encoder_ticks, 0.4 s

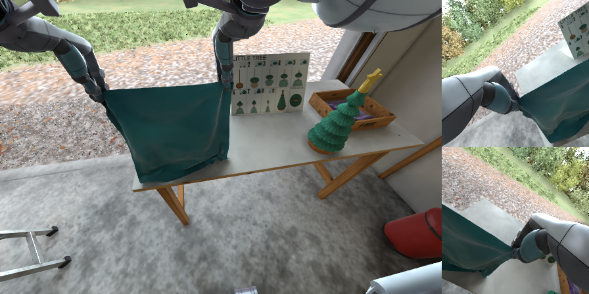R joints 139 49 -90 129 74 -87 80, 617 -99 353, 0 0 -100, 100 0 0, 0, tips 19 50 154, 30 60 154, 5 64 154. L joints 129 65 -79 129 73 -87 63, 623 228 349, 0 1 -100, -100 1 0, 0, tips 20 -52 154, 31 -66 156, 5 -60 153. Torso joints 417. Base. Head -10 50. Camera 218 -14 563, 63 -11 -77, -18 -98 0
3632,2605,1023,3513,2888,1059,2959,0,19,50,154,30,60,154,5,64,154,3516,2786,1149,3520,2876,1061,2770,0,20,-52,154,31,-66,156,5,-60,153,417,0,0,2048,1930,2623

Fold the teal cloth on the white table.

3559,2585,972,3439,2786,1134,2934,0,26,88,136,28,38,143,7,52,148,3448,2751,1094,3445,2778,1146,2755,0,26,-90,136,28,-39,143,7,-51,148,417,0,0,2048,1930,2622
